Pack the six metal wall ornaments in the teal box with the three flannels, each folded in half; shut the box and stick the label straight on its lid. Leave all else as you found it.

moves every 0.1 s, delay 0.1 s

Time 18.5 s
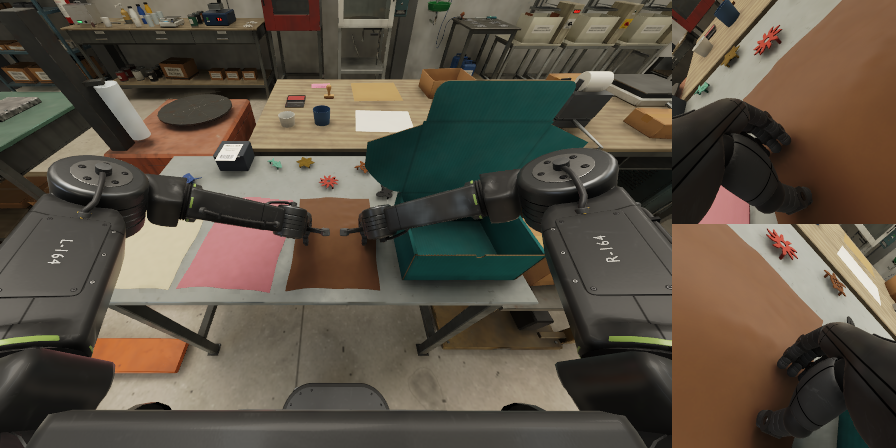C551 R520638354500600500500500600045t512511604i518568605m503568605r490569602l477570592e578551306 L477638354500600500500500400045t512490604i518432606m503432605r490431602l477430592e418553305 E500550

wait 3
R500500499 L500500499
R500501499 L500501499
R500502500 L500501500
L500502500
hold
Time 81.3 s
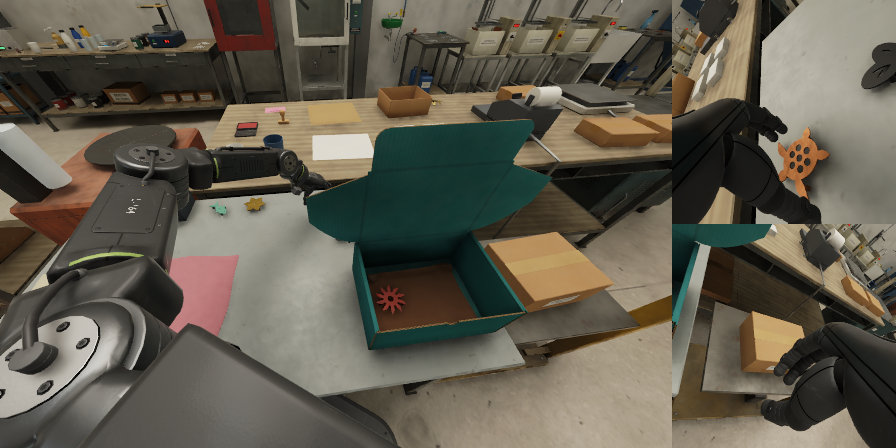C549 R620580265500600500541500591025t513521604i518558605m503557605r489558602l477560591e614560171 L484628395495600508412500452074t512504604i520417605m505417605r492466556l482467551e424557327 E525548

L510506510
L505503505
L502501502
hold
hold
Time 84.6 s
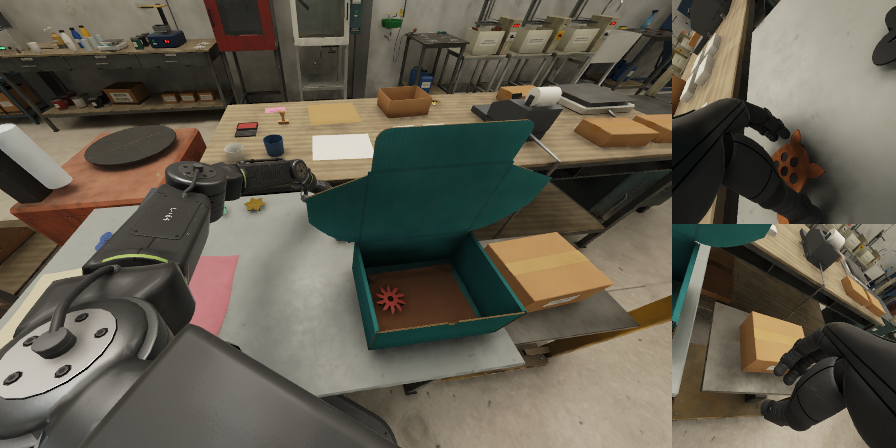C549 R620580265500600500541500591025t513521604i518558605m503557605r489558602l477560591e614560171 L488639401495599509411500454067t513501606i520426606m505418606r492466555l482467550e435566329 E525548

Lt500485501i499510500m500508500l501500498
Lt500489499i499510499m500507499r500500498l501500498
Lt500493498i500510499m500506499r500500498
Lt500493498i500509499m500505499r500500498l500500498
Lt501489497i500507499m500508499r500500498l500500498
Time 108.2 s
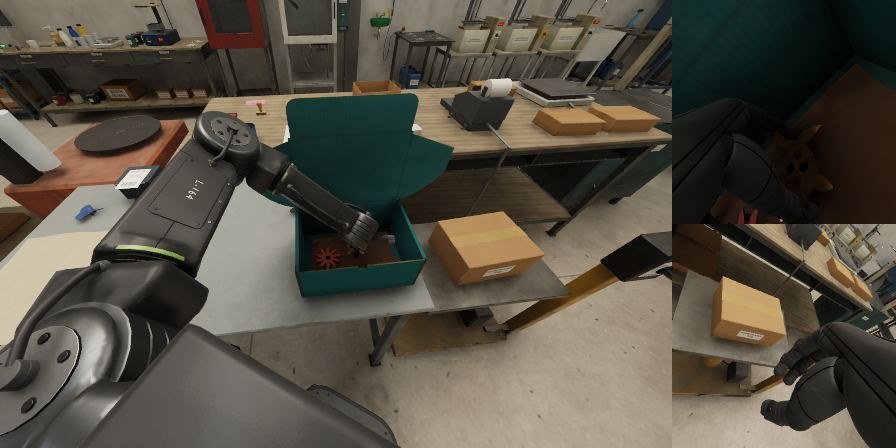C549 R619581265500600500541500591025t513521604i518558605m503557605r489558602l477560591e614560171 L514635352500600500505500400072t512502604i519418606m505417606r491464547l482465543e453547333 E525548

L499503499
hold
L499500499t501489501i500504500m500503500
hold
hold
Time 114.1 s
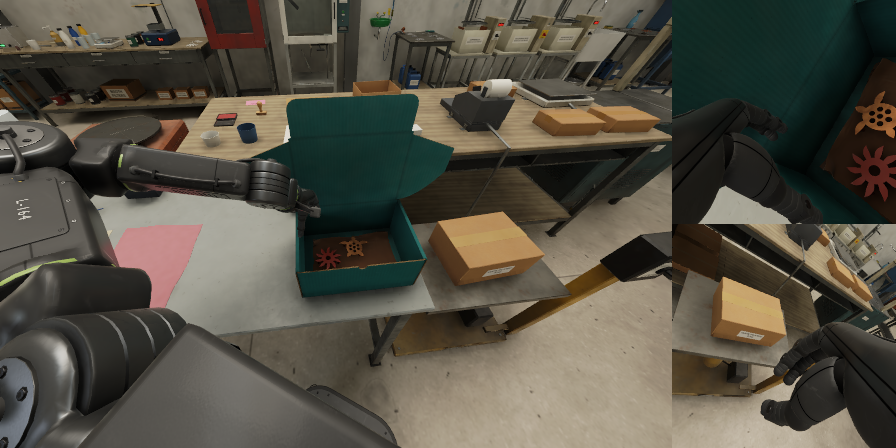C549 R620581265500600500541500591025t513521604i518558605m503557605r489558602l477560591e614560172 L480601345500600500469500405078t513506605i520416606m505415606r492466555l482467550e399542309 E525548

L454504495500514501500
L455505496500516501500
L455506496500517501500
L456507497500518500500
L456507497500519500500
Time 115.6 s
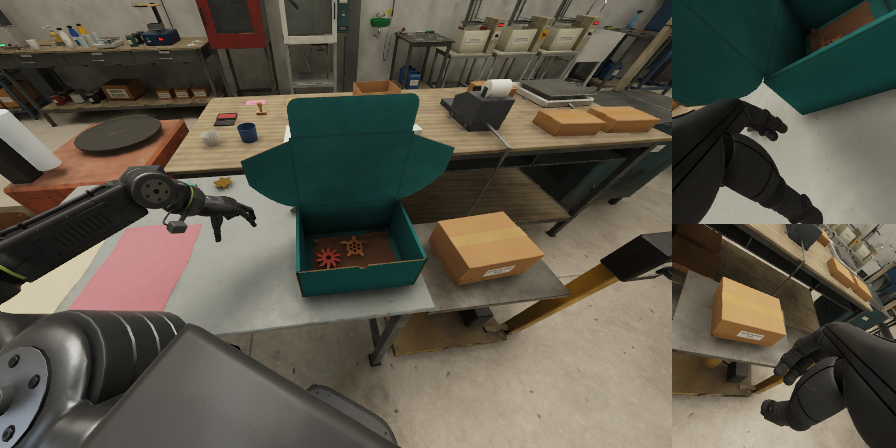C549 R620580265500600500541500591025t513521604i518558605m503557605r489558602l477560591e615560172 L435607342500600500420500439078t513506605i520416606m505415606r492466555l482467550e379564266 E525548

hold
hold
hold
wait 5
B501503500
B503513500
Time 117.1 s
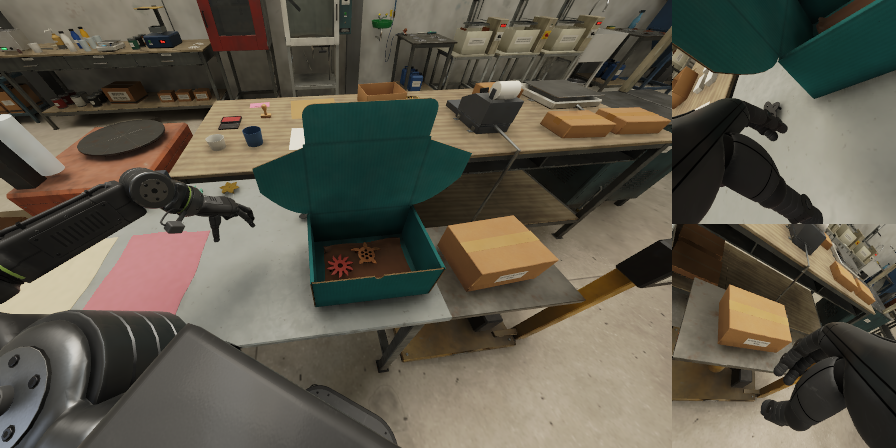C549 R619580266500600500541500591025t513521604i518558605m503557605r489558602l477560591e612560175 L434607342500600500420500440078t513506605i520416606m505415606r492466555l482467550e375564268 E525548

B513561499
B512556499
B510548499
B507537499
B505524500
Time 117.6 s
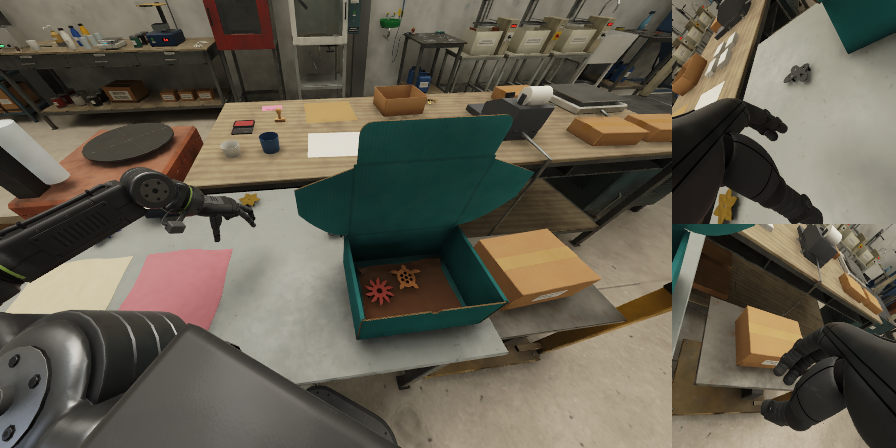C549 R620580265500600500542500591025t513521604i518558605m503557605r489558602l477560591e616560171 L435608342500600500420500440078t513506605i520416606m505415606r492466555l482467550e380563265 E525548

hold
hold
hold
hold
hold
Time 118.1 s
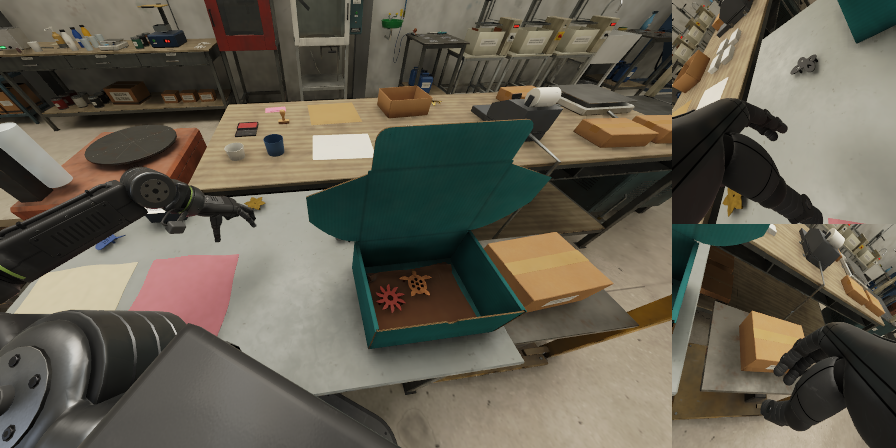C549 R620581265500600500542500591025t513521604i518558605m503557605r489558602l477560591e614560172 L435607342500600500420500440078t513506605i520416606m505415606r492466555l482467550e378563266 E525548

hold
hold
hold
hold
L504500501500501500500
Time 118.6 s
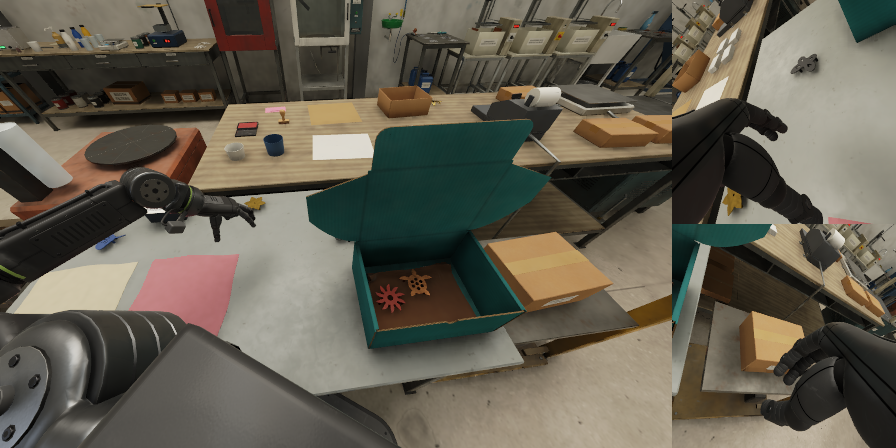C549 R620580265500600500541500591025t513521604i518558605m503557605r489558602l477560591e615560172 L435607342500600500420500440078t513506605i520416606m505415606r492466555l482467550e379563266 E525548

L507501503500503500500
L514503508500507500500
L520505512500511500500
L528507516500514500500
L534508519500517500500
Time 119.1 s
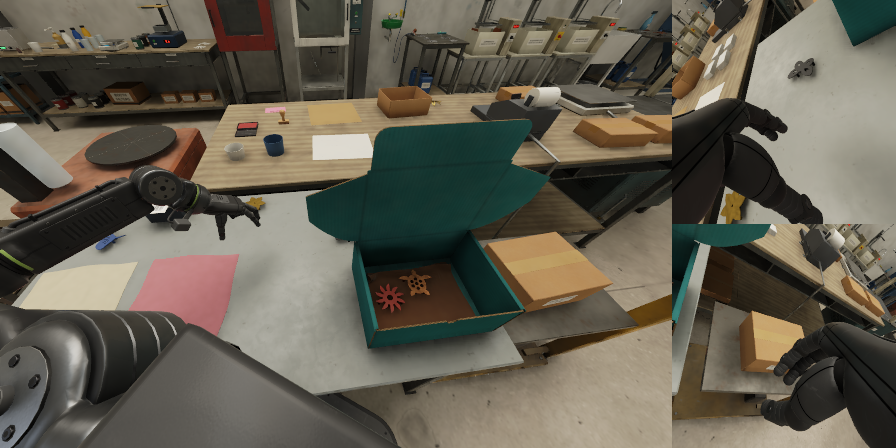C549 R620580265500600500541500591025t513521604i518558605m503557605r489558602l477560591e615560172 L440608345500600500416500446078t513506605i520416606m505415606r492466555l482467550e380561273 E525548

L537509521500518500500
L538509522500518500500
L538509522501518500500
L539509522501518500500
L539509521501519499500
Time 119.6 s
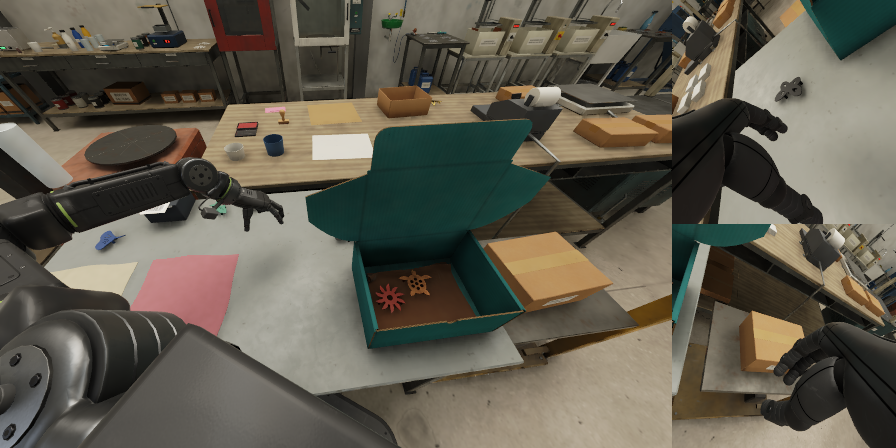C549 R620580265500600500541500591025t513521604i518558605m503557605r489558602l477560591e615560172 L454612353500600500405499468078t513506605i520416606m505415606r492466555l482467550e387553293 E525548

L540510519501518499500
L541510517501517499500
L542510514501515500500
L543511511500514500500
L543511509500513500500
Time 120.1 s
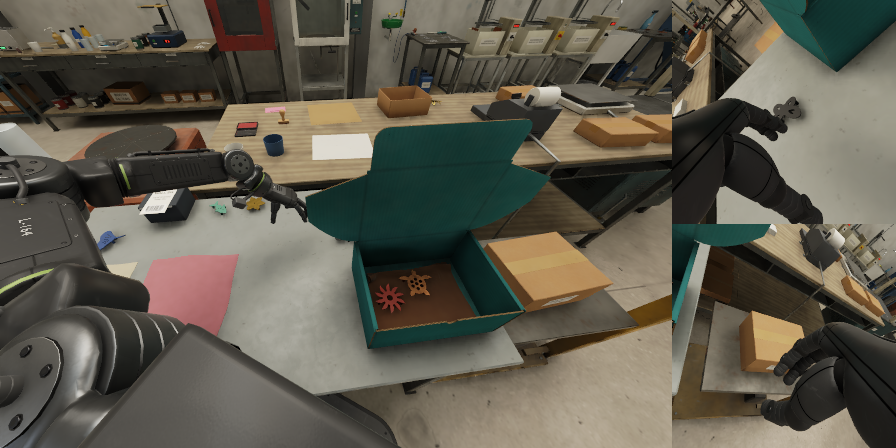C549 R620580265500600500541500591025t513521604i518558605m503557605r489558602l477560591e615560172 L468616360500600500401500489078t513506605i520416606m505415606r492466555l482467550e397549308 E525548

L544512508500513500500
L544512507501512500500
L544512507501512500500
L544512507501512499500
L544512507500512499500
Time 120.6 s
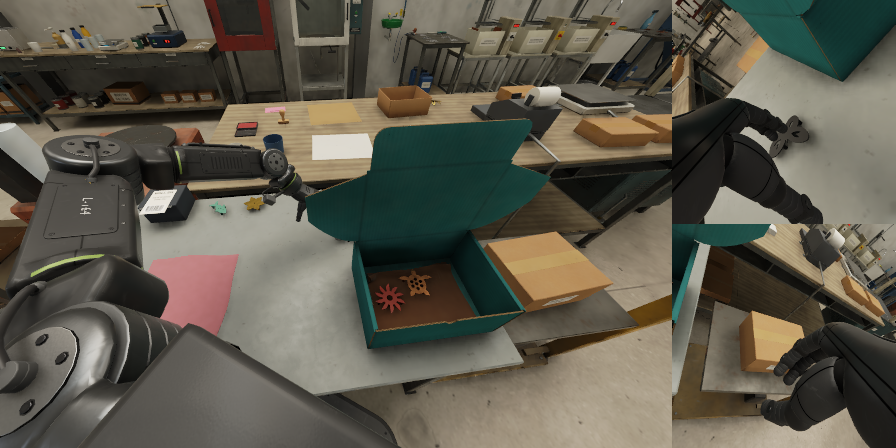C549 R620580265500600500541500591025t513521604i518558605m503557605r489558602l477560591e614560172 L485620364499600500400499506078t513506605i520416606m505415606r492466555l482467550e412549320 E525548

L544512507500512499500e546510522
L542514506500511500500
L537515505501509500500
L530516504501507500500
L523516503
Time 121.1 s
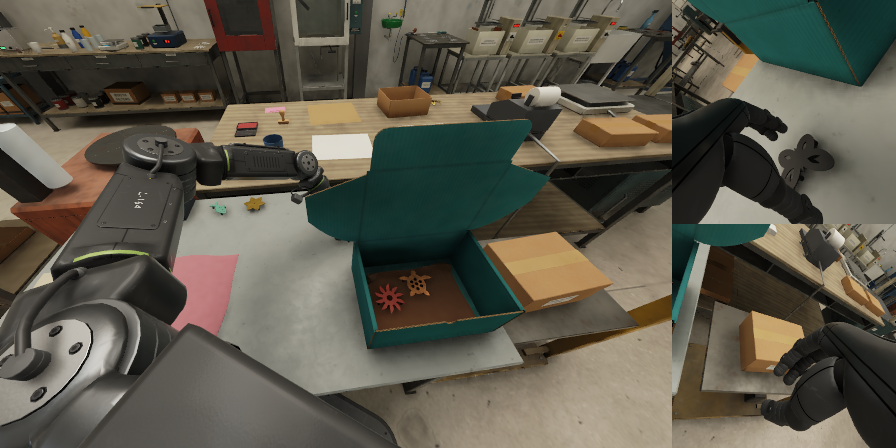C549 R620581265500600500542500591025t513521604i518558605m503557605r489558602l477560591e614560171 L501626366499600500402500521078t513506605i520416606m505415606r492466555l482467550e429553328 E525548

L515514501
L508511500
L503506500500501499500
hold
hold
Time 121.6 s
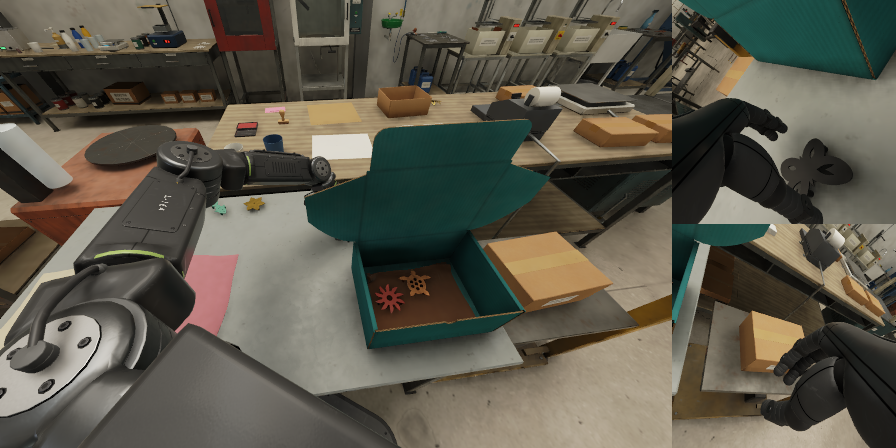C549 R619581265500600500541500591025t513521604i518558605m503557605r489558602l477560591e614560171 L508631367500600500403500525078t513506605i520416606m505415606r492466555l482467550e436558330 E525548

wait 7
L499500499
L499501499
L499504500
L499506500
L499508500
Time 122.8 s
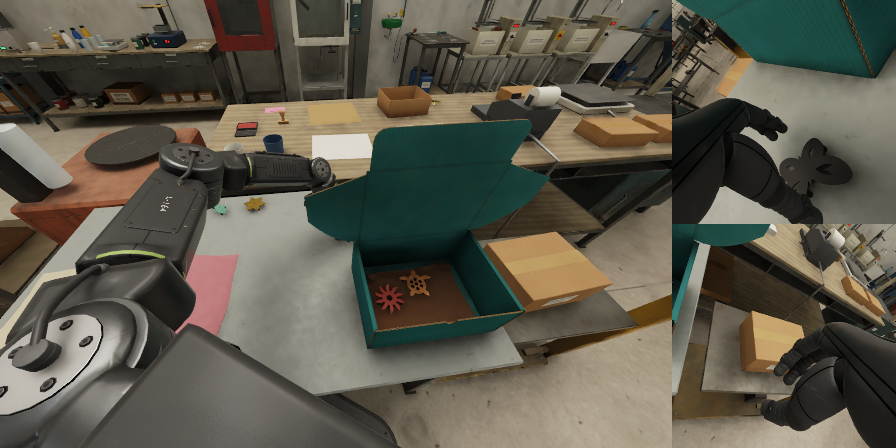C549 R620581265500600500541500591025t513521604i518558605m503557605r489558602l477560591e614560171 L508632367500600500403500526078t513506605i520416606m505415606r492466555l482467550e436558330 E525548

L499510499
L499511499
L499511500
L499510500
L499509500
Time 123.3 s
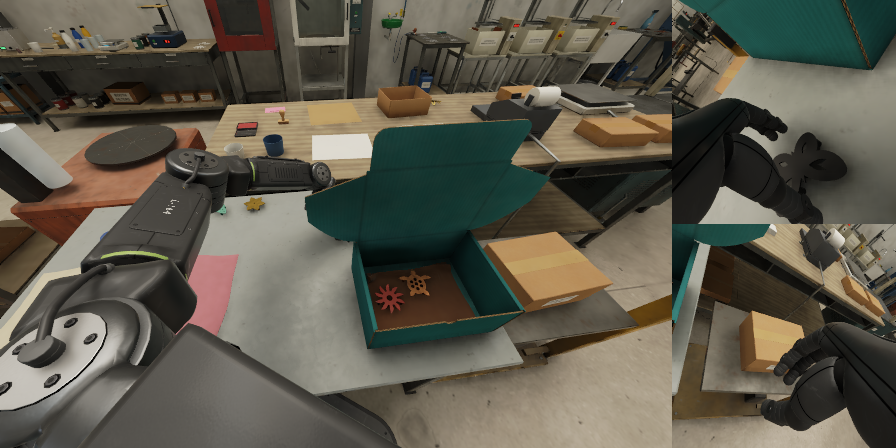C549 R620581265500600500541500591025t513521604i518558605m503557605r489558602l477560591e614560171 L508636368500600500403500526078t513506605i520416606m505415606r492466555l482467550e437561330 E525548

L500507499
L500505499
hold
L499501499
hold
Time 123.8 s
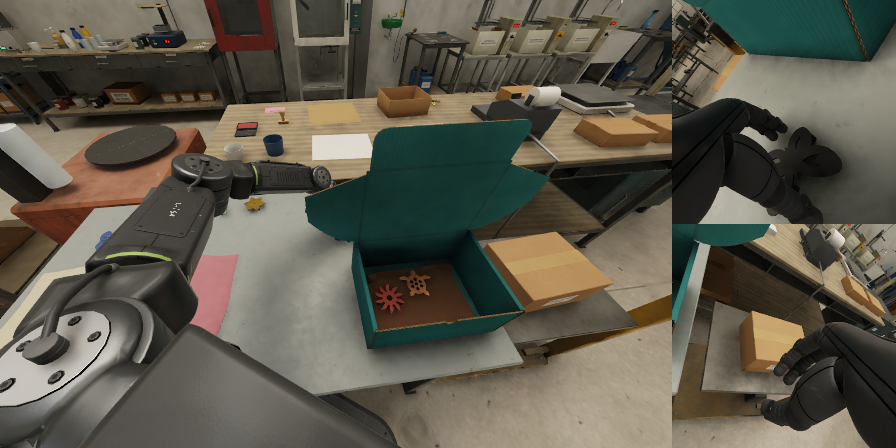C549 R619581265500600500541500591025t513521604i518558605m503557605r489558602l477560591e614560171 L508639368500600500403500526078t513506605i520416606m505415606r492466555l482467550e438563330 E525548

hold
Lt500495500i500504500m500505500
Lt500489500i500510500m500510500
Lt500489500i500510500m500511500
Lt500490500i500509500m500510500
Lt500498500i500500499m500502500
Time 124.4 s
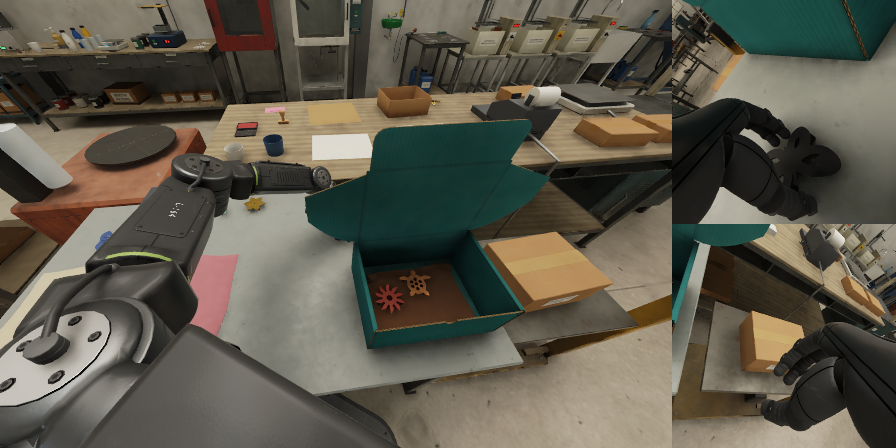C549 R620581265500600500541500591025t513521604i518558605m503557605r489558602l477560591e614560171 L508639368500600500403500526056t513495605i520427606m505426606r492466555l482467550e438563330 E525548

Lt500493500i500502500m500503499r500500498l501500498
Lt500492500
Lt500491499i500504500m500505499r500500497
Lt500492500i500505500l501500498
Lm500506500r500500498
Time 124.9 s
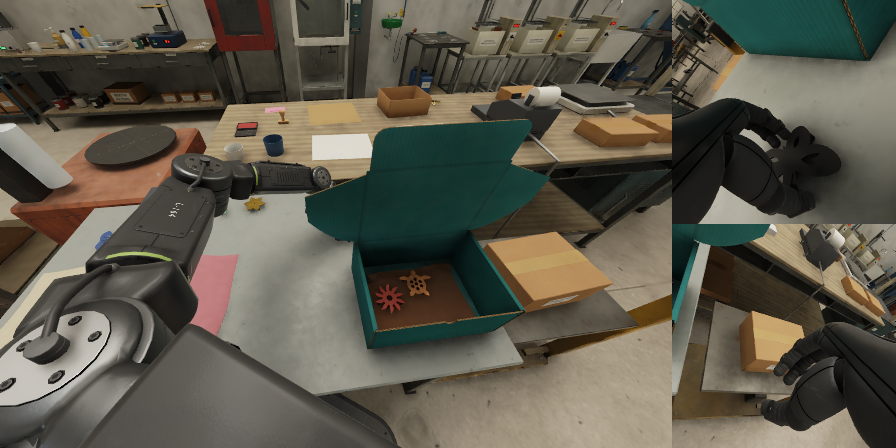C549 R620581265500600500541500591025t513521604i518558605m503557605r489558602l477560591e614560171 L508639368500600500403500526054t513493605i520427605m505427605r492466553l482467548e438563330 E525548

Lt501491500i499506500m500505500r500500498l500500498
Li499507500m500504500r500500498l500500498
Lt501493499i499507499r500500498
Lt501492499i500507500m500503500r500500498l500499498
Lt501494499i500504500m500501500r500499498
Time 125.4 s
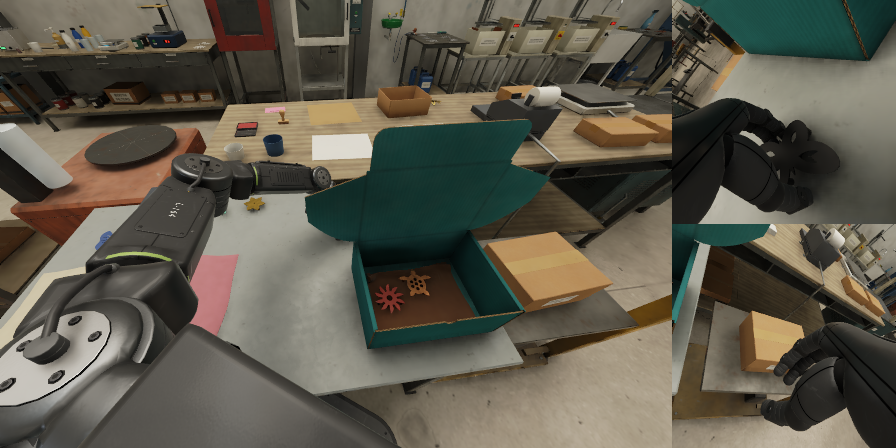C549 R620581265500600500541500591025t513521604i518558605m503557605r489558602l477560591e614560171 L508639368500600500403500526046t513490605i520430605m505434605r492467550l482467545e438563330 E525548

Lt501495500i500503500m500499500r500499499
Lt500497500i500502500r500498500l500499501
Lt501493500i499505500m500501500r500499501l500500501
Lt501491499r500499500
Lt501490499i499506500m500503499r500499499l500500499
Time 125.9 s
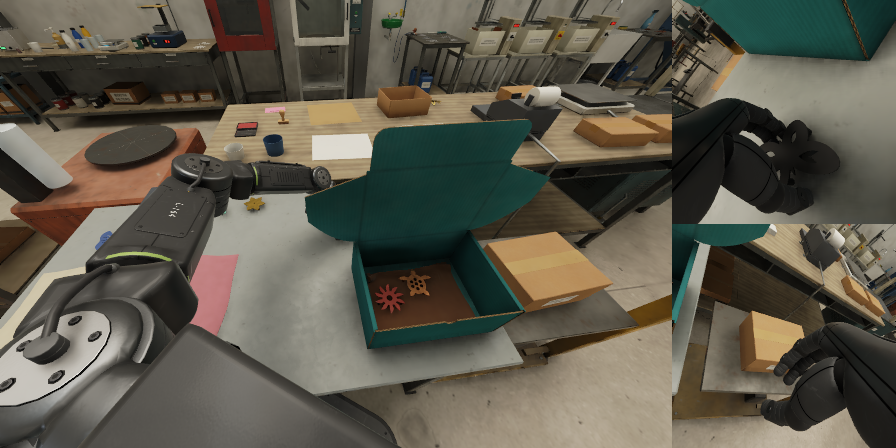C549 R619581265500600500541500591025t513521604i518558605m503557605r489558602l477560591e614560171 L508639368500600500403500526046t513491605i520430605m505434605r492465549l482466545e438563330 E525548

Lt501490499i500507500m500503499
Lr499499498
Lm500502500l500499499
hold
hold
L499498499
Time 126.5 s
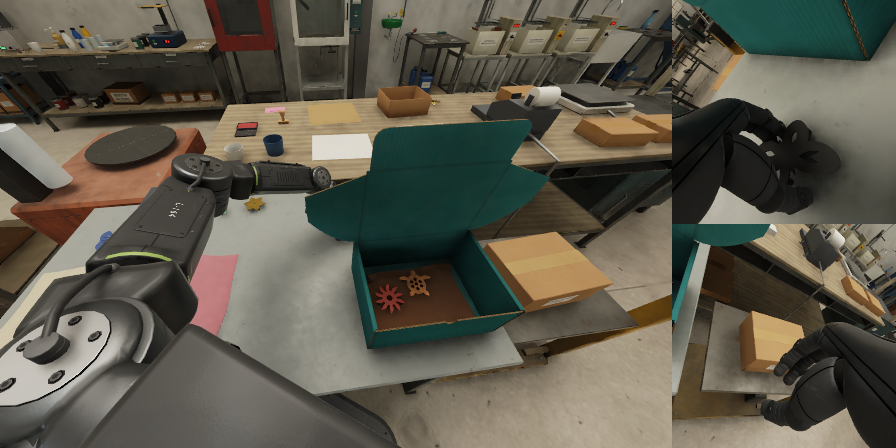C549 R619581265500600500541500591025t513521604i518558605m503557605r489558602l477560591e614560171 L508639368500600500403500526045t513490605i520430605m505435604r491464547l481465543e438563330 E525548

L499497499
L499495499e501494501
L498492499
L496490499
L494487499
L491486498
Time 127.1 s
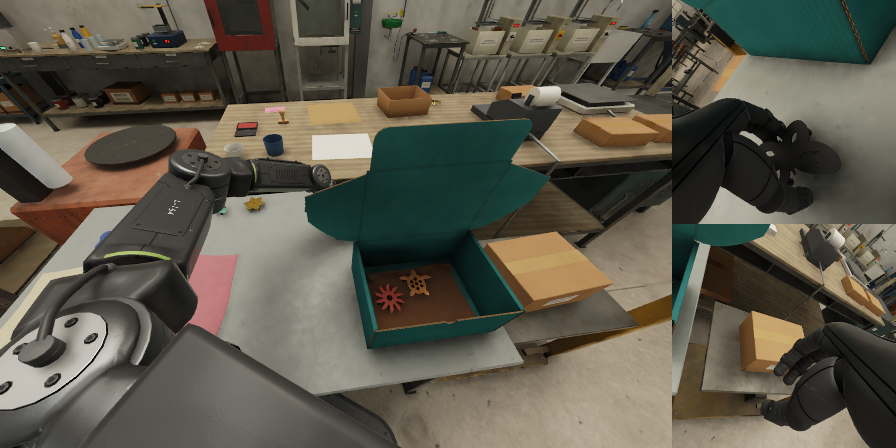C549 R619580265500600500541500591025t513521604i518558605m503557605r489558602l477560591e614560171 L507637368500600500403500526045t513490605i520430605m505435605r491464547l481465543e437560330 E525548

L489485498
L487485498
L487487498
L488489498
L491492498
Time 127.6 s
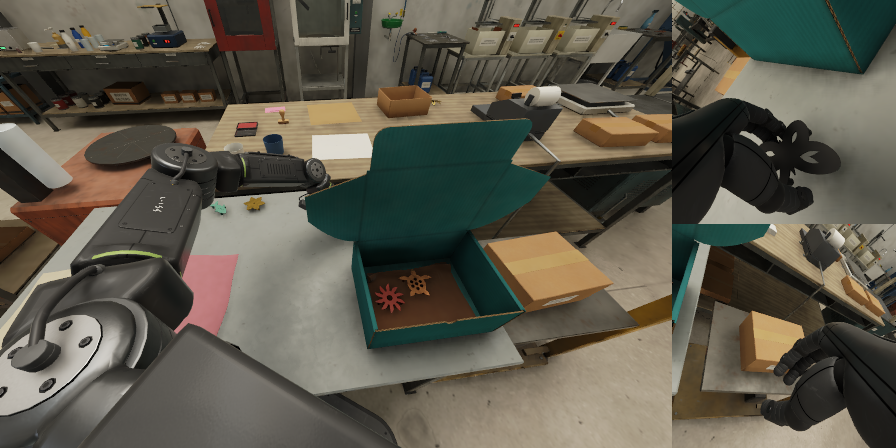C549 R620580265500600500541500591025t513521604i518558605m503557605r489558602l477560591e614560171 L504632367500600500403500526045t513490605i520430605m505435605r491464547l481465543e433558329 E525548

hold
hold
hold
hold
L496497499500499500500
L491496498500498500500
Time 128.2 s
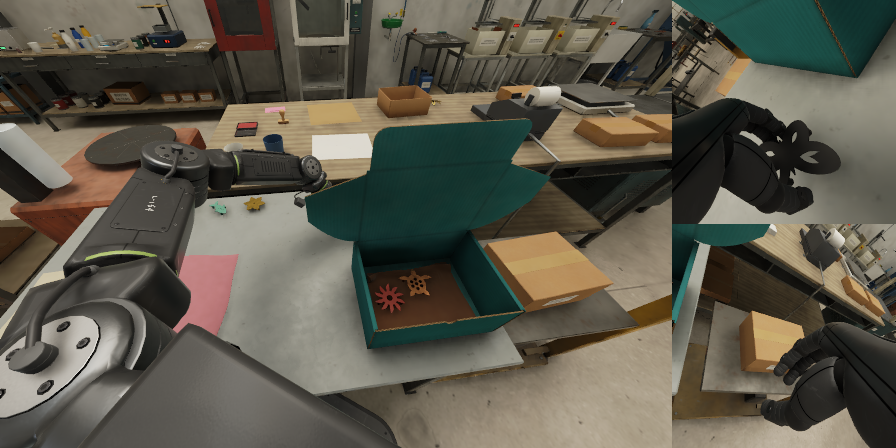C549 R620580265500600500541500591025t513521604i518558605m503557605r489558602l477560591e614560171 L501630367500600500403500526045t513490605i520430605m505435605r491464547l481465543e430557329 E525548

L483493496500496500500
L476490495500494500500
L468487493500492500500
L462485492500490500500e464486485
L459484491500489500500
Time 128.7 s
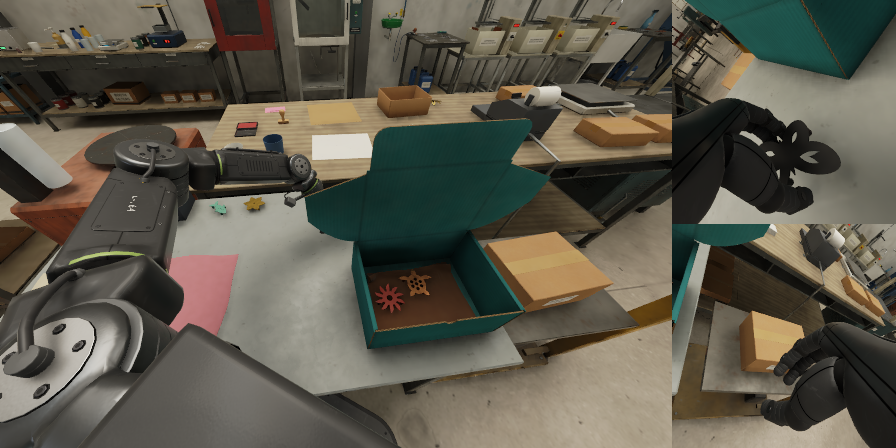C549 R620580265500600500541500591025t513521604i518558605m503557605r489558602l477560591e614560171 L492627365500600500402500518045t513490605i520430605m505435605r491464547l481465543e420553325 E525548

L458483491500489500500
L457483491500489500500
L457483491500489500500
L457482491500489500500
L457482490499489500500
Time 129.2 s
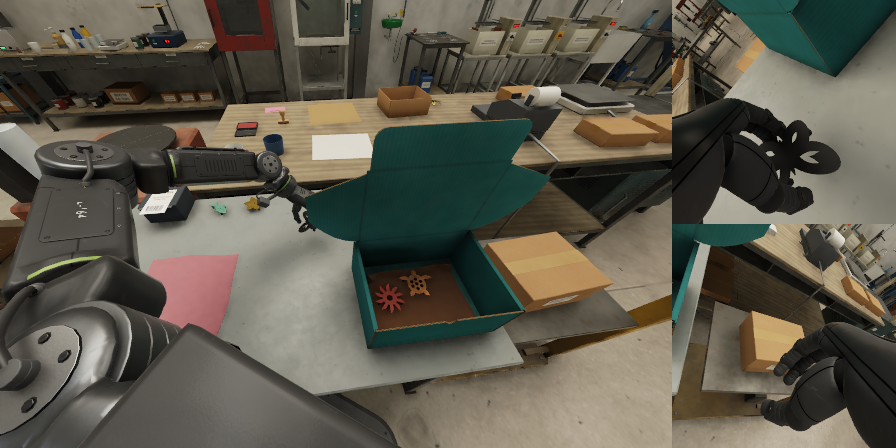C549 R620580265500600500541500591025t513521604i518558605m503557605r489558602l477560591e614560172 L476620362500600501400500502045t513490605i520430605m505435605r491464547l481465543e405550315 E525548

L458483489499489500500
L459483487500488500500
L461483484500487501500
L462482481500486501500
L463482478500485500500
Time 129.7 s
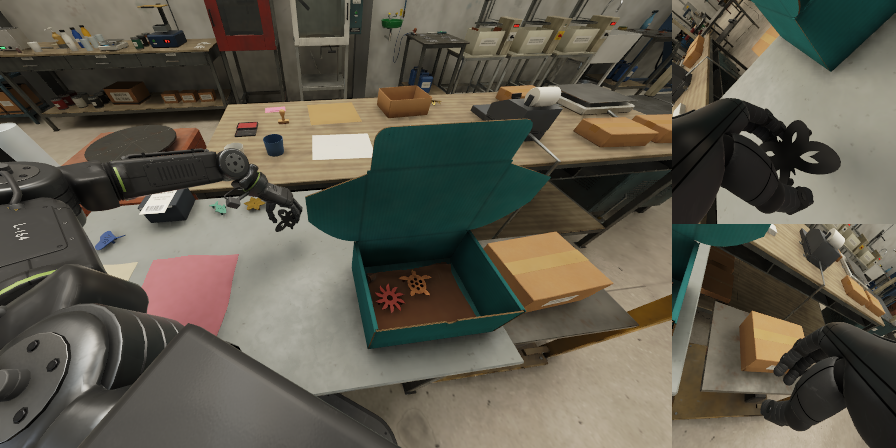C549 R620580265500600500541500591025t513521604i518558605m503557605r489558602l477560591e615560172 L460614357500600501401500486045t513490605i520430605m505435605r491464547l481465543e392551301 E525548

L464482476499484500500
L464482475500483500500
L465483474499483500500e478518449
L465482474500483500500
L466483474500483500500
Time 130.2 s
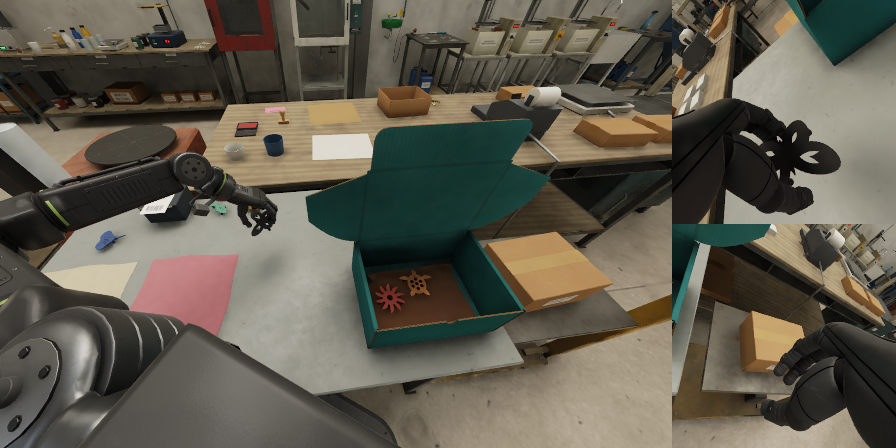C549 R620580265500600500541500591025t513521604i518558605m503557605r489558602l477560591e615560172 L448607349500600501406500466045t513490605i520430605m505435605r491464547l481465543e383555286 E525548

L468484476500484500500
L471486478499486500500
L478489483499489500500
L484492488499492500500
L491495493
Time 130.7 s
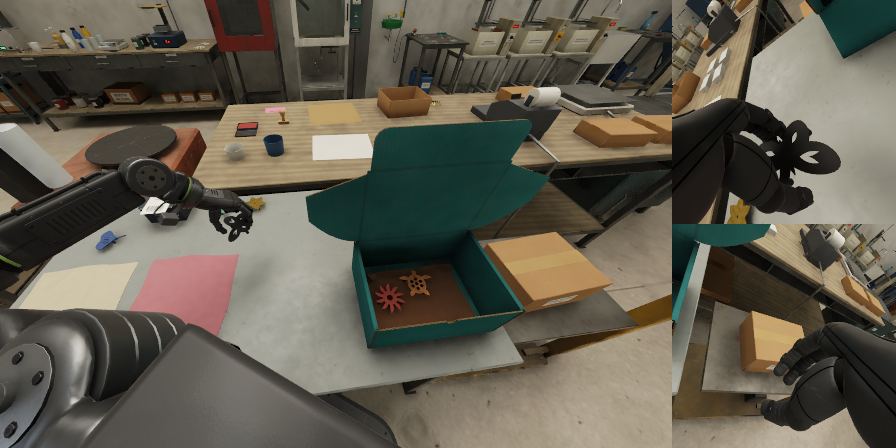C549 R620580265500600500541500591025t513521604i518558605m503557605r489558602l477560591e615560172 L436602341500600500415500448045t513490605i520430605m505435605r491464547l481465543e378562267 E525548

hold
hold
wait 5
L501499499
hold
hold
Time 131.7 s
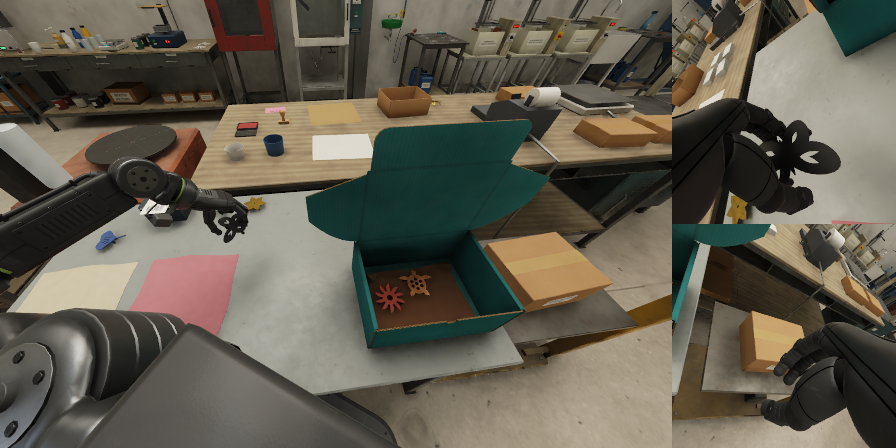C549 R620580265500600500541500591025t513521604i518558605m503557605r489558602l477560591e615560172 L435601340500600500415500447045t513490605i520430605m505435605r491464547l481465543e378562265 E525548

hold
hold
B499497500
B497487500
B495473500
B492458501
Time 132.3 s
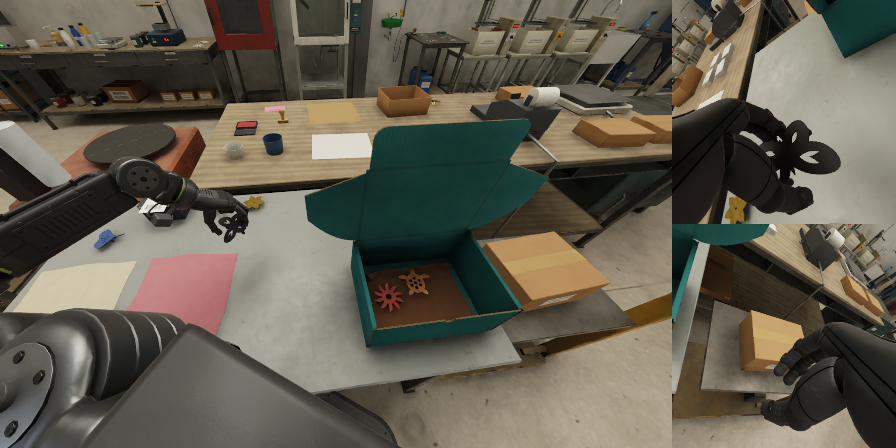C549 R620580265501600500541500591025t513521604i518558605m503557605r489558602l477560591e615560171 L436602340501600499415500447045t513490605i520430605m505435605r491464547l481465543e379562265 E525548

L505496495501500501500 B489448501
B488441501
L500499498 B488438500
Lt502490499i498507499m501501500 B488439501
B488445501
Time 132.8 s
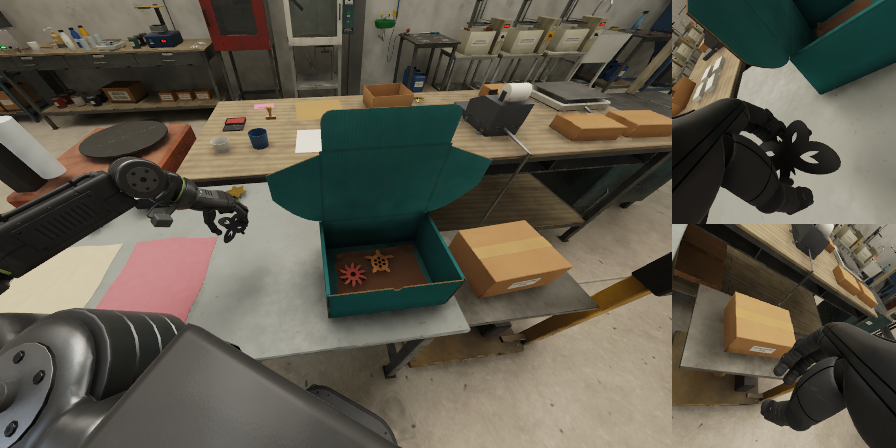C549 R620581265500600500541500591025t513521604i518558605m503557605r489558602l477560591e614560172 L435601340500600500415500447045t513490605i520431605m505435605r491464547l481465543e378562266 E525548

B490454501
B493466500
Li500505500 B496480500
hold
hold
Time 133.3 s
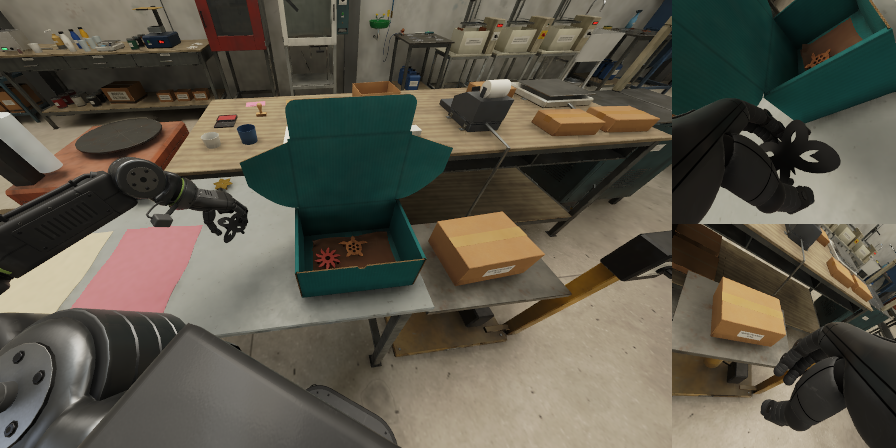C548 R619581266500600501541500591025t513521604i518558605m503557605r489558602l477560591e613560173 L434601340500600500416500447044t514490605i519431605m506435605r491464547l481465543e377562266 E525548

hold
hold
hold
L506498497
L509498498500501500500
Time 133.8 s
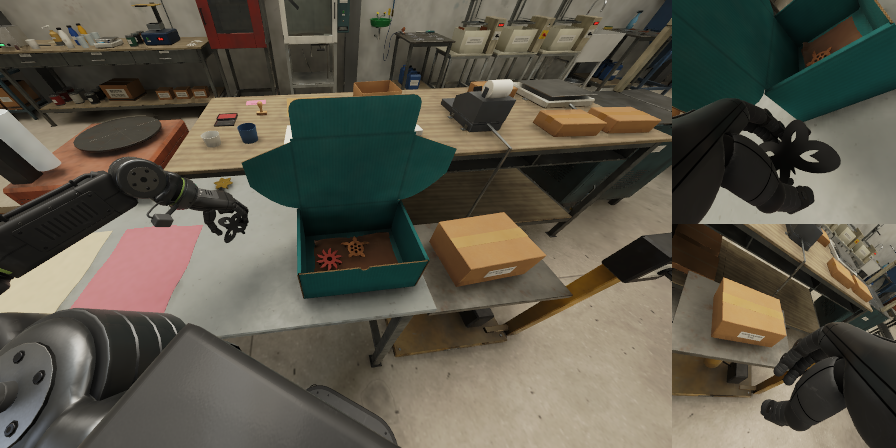C549 R620580265500600500541500591025t513521604i518558605m503557605r489558602l477560591e615560172 L435601340500600500415500447044t514490605i519431605m506435605r491464547l481465543e378562265 E525548

L516499499500502500500t500490499m499501500
L524498499500503500500
L533498499500504500500
L541497498500505500500
L545496497500506500500
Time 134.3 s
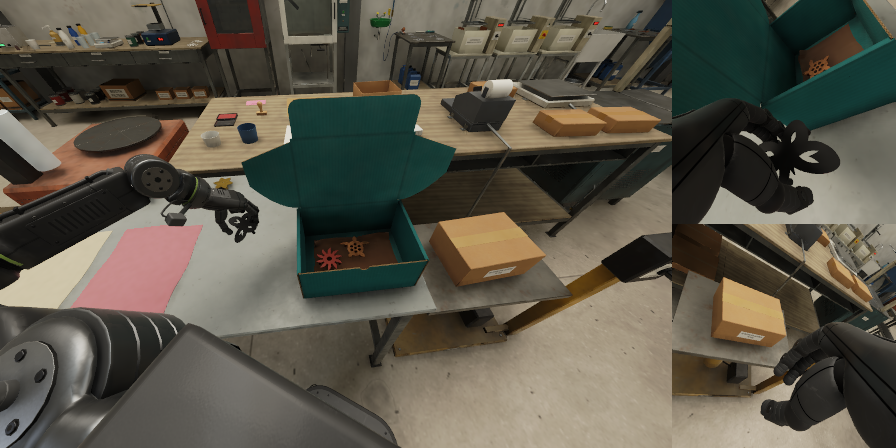C549 R620580265500600500541500591025t513521604i518558605m503557605r489558602l477560591e615560172 L444601340500600500414500449044t513490604i519431605m505435605r491464547l481465543e379560269 E525548

L546496497500506500500
L546496497500506499500
L546496497501506499500
L546497497501506499500
L546497497501506500500
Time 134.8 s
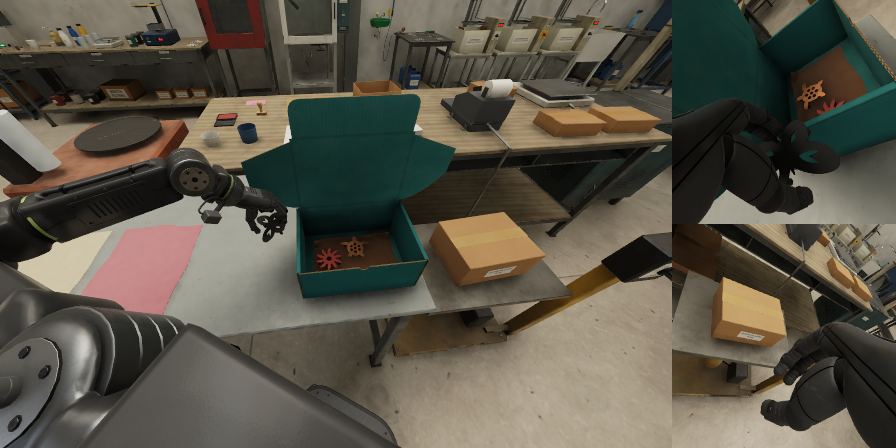C549 R620580265500600500541500591025t513521604i518558605m503557605r489558602l477560591e615560172 L461600339500600500410500456044t513490604i519431605m505435605r491464547l481465543e382555282 E525548

L546497497500506500500
L546497497500506500500
L546498497500507499500
L546499498500508499500e529485539
L546500498500509499500
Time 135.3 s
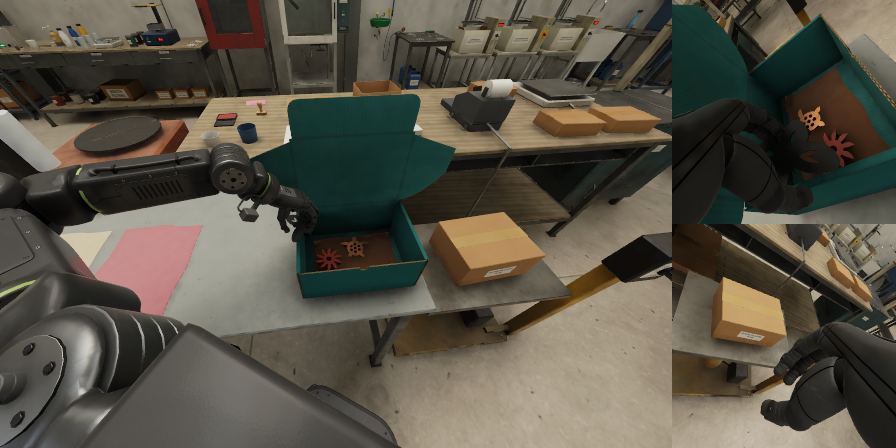C549 R620580265500600500541500591025t513521604i518558605m503557605r489558602l477560591e615560172 L481599338500600500406500465044t513490604i519431605m505435605r491464547l481465543e391550301 E525548

L546500499500509500500
L546501499500509500500
L546501499500509500500
L546501499500509499500
L546501499501509499500
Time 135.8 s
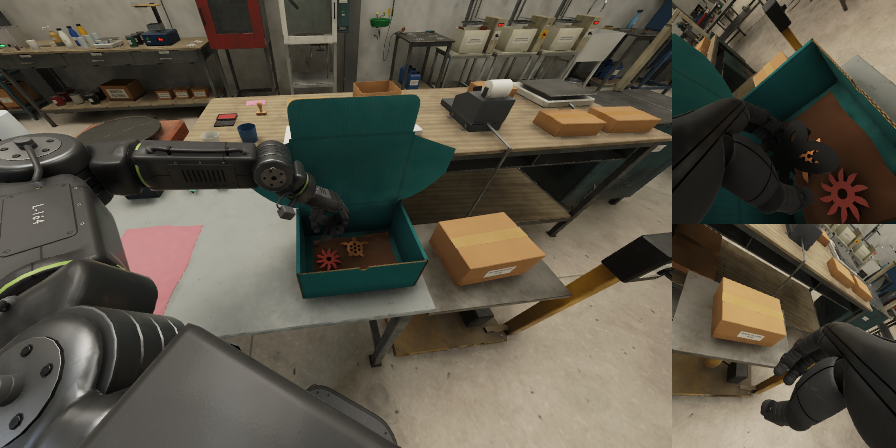C549 R620581265500600500541500591025t513521604i518558605m503557605r489558602l477560591e614560172 L499600338499600500403499477044t513490604i519431605m505435605r491464547l481465543e405545315 E525548

L546501498501510499500e543492528
L545501498501510499500e543491525
L545501499500510499500
L545501499500509499500
L545502499500509500500
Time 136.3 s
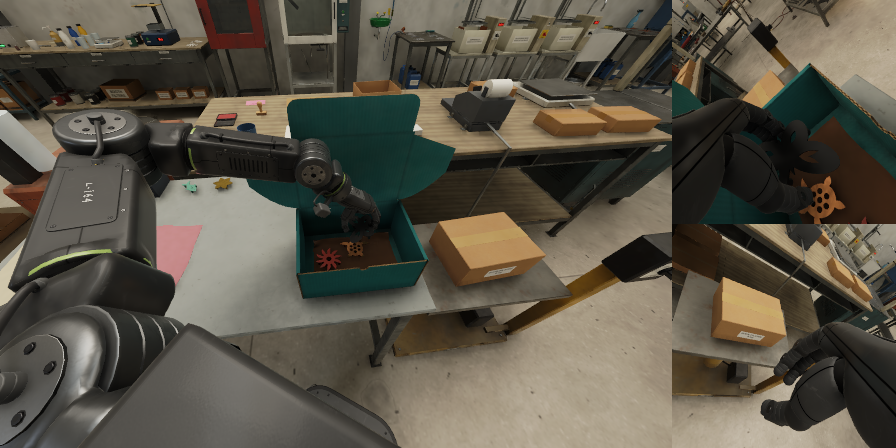C549 R620580265500600500542500591025t513521604i518558605m503557605r489558602l477560591e614560172 L515600338500600500401500489044t513490604i519431605m505435605r491464547l481465543e418542324 E525548

L543504499500508500500t500490499i501506500
L537509499501507500500
L530514499500506499500
L520522499
L512528499
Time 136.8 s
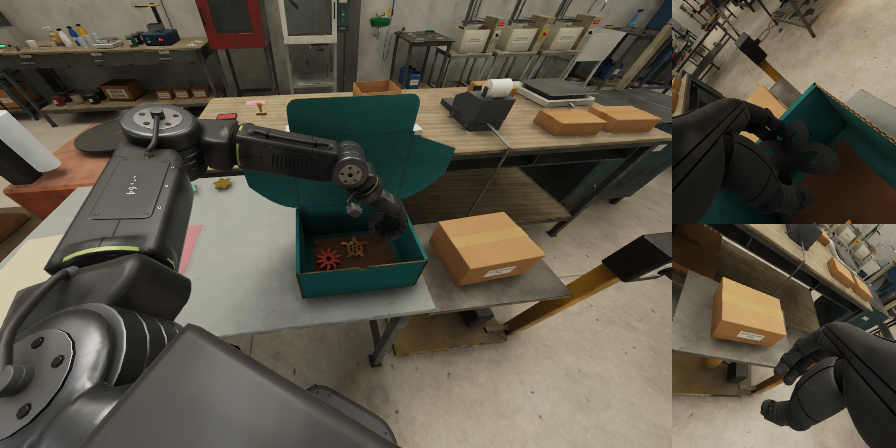C549 R619580265500600500542500591025t513521604i518558605m503557605r489558602l477560591e614560172 L530603338499600500400499499044t512490604i521431605m505435605r491464547l481465543e434543330 E525548

L506533500e515513504
L504536500
L503537500
L502538500
L502535500
